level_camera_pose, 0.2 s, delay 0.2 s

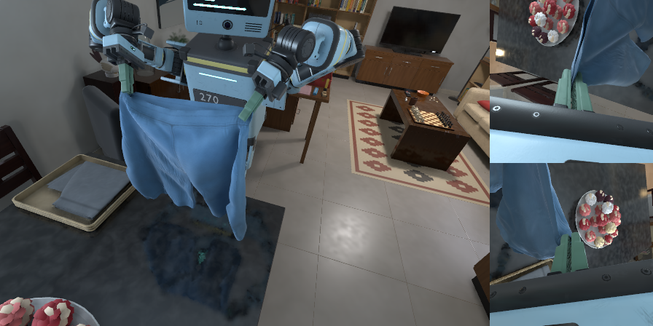R -292 282 665, 15 75 -64, -25 -60 -76, 3. L 27 281 561, -51 74 -43, 25 61 75, 4. Base. Camera 1610, 6 60 80, 100 -10 0
R427571416515575436475440424003 L507570390449574457525561575004 B500500500

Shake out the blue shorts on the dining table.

R418577393501559419481421442000 L498577367452558435519580557006
